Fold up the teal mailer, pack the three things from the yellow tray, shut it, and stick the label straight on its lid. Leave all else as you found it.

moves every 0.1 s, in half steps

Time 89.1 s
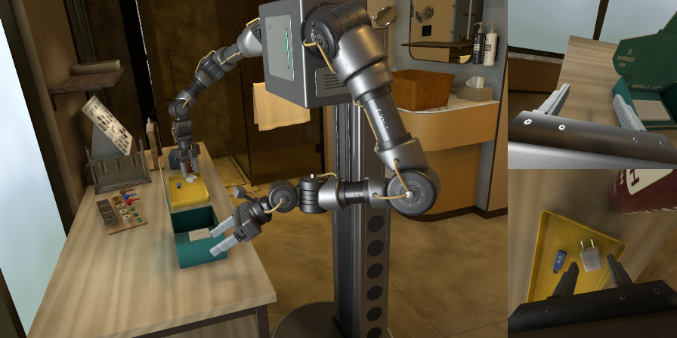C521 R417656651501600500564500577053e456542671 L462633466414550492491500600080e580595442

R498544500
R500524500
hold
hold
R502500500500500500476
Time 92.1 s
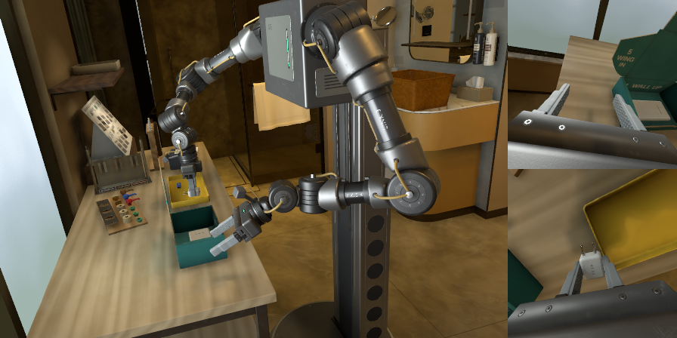C521 R431649583501600500491500600035e436550639 L462633466414550492491500600080e580595442

R525484384500462500500e467510399
R522474388500464500500e471502398
R521464393500466500500e472492400
R523456392500464500500e473482395
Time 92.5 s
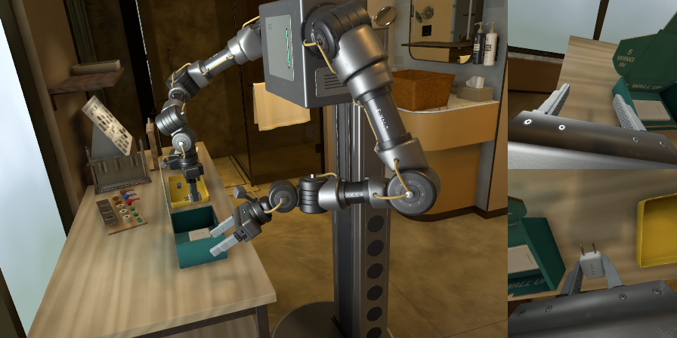C521 R436643561500600500467500594035e430551619 L462633466414550492491500600080e580595442

R523460390500464500500e473468387
R525470390500464498500e482468381
R524484386500464498500e496480380
R525492384500462500500e508492381
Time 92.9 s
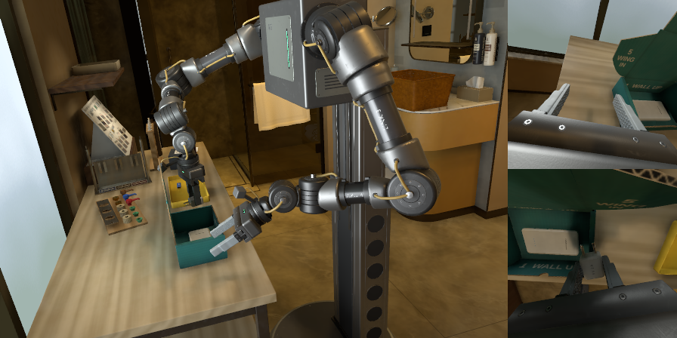C521 R440638540501600500445500583035e427546597 L462633466414550492491500600080e580595442

R523498384498462500500e517496382
R523498384498462500500
R524498386498462500500
R524504388500464500500
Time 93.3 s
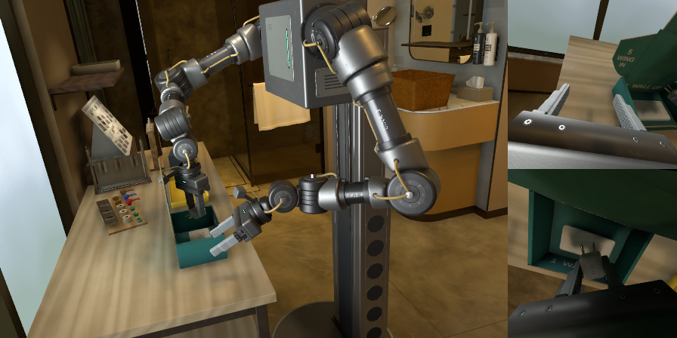C521 R445638517501600500425501566035e431545574 L462633466414550492491500600080e580595442

R520536414500472500500
R514568444498482500500
R507582474498490500500
R501572494
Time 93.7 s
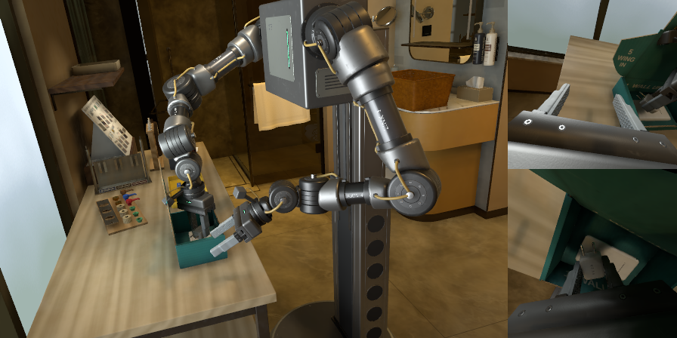C521 R448650506501600500418501557035e440551560 L462633465414550492491500600080e580595442

R498556502
R499538504500500502513
R500520500
hold
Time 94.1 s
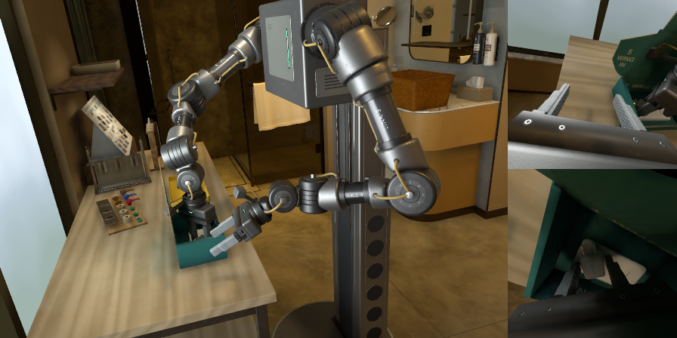C521 R447657507501600501418500557048e443556559 L462633466414550492491500600080e580595442

hold
hold
hold
R500500502
R500498500
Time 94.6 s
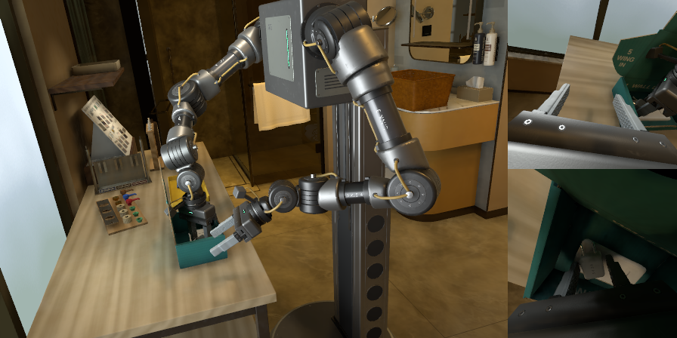C521 R447657507500600500418500557048e443556559 L462633466414550492491500600080e580595442

R500480500
R500456500
R498424502
R496408511500500500489
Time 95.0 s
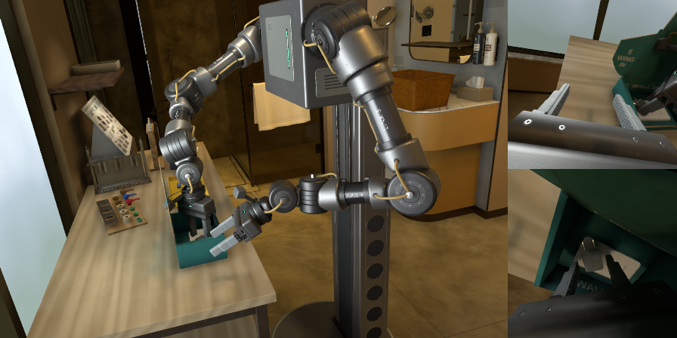C521 R447649507500600500418500557048e440552560 L462633466414550492491500600080e580595442

R487424544500494500500
R479456582500490498500
R473484608500486498500e453482601
R468496616500486498500
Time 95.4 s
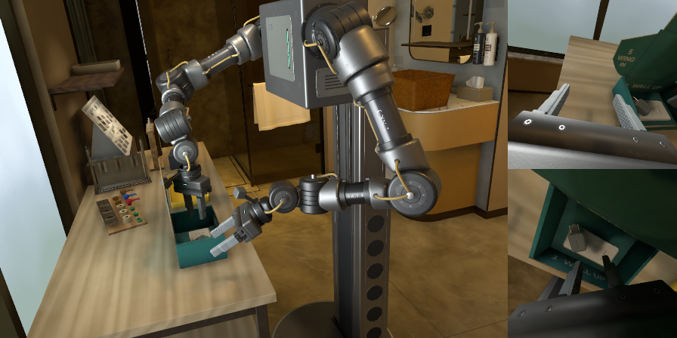C521 R444638520500600500415500552037e431546574 L462633465414550492491500600080e580595442

R470500615500486500500
R470500615502486500500
R472500613502484500500
R470500613500486500500e485480610
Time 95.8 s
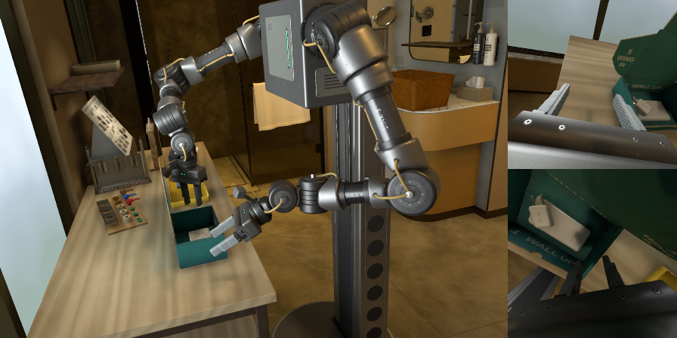C521 R438638542500600500410500543037e426544595 L462633466414550492491500600080e580595442

R472500613500486500500
R470500613500486500500
R472500613500486500500
R471500611500486500500
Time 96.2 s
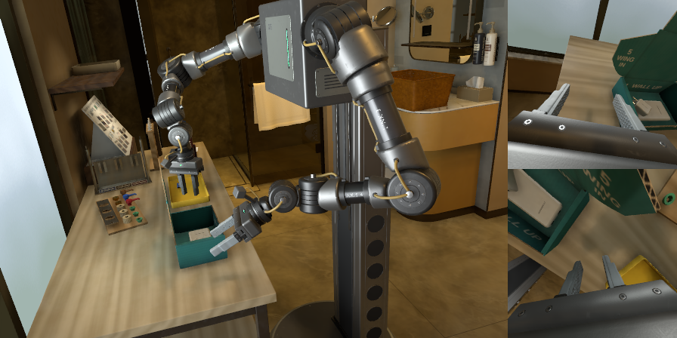C521 R432638564500600500406500535037e426540617 L462633466414550492491500600080e580595442

R470500613502484500500
R469502611500484500500e522476598
R467502612500484500500e525474593
R467504612500482500500e530476588
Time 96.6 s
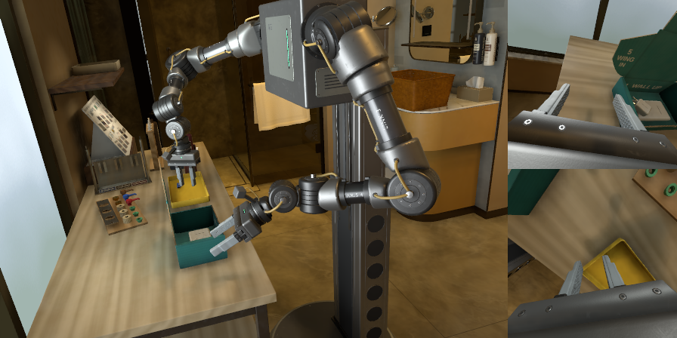C521 R426639586500600500403500524037e430536637 L462633466414550492491500600080e580595442

R465506610500480500500e532480581
R463508609500478500500
R458512608500476500500
R458514606500474500500
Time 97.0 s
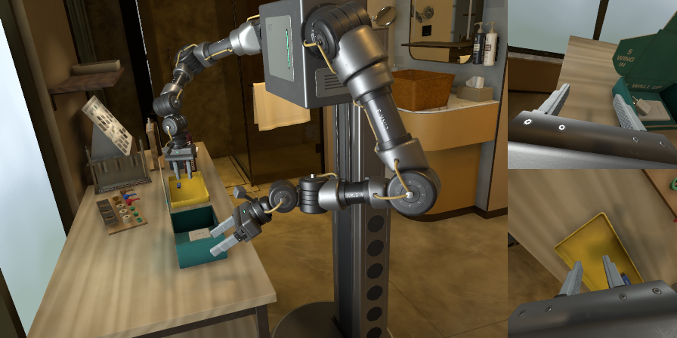C521 R419640607500600500401500510037e436532651 L462633466414550492491500600080e580595442

R458516606500472500500
R456516606500472500500e522492534
R456516604500472500500e516490525
R457516600500474500500
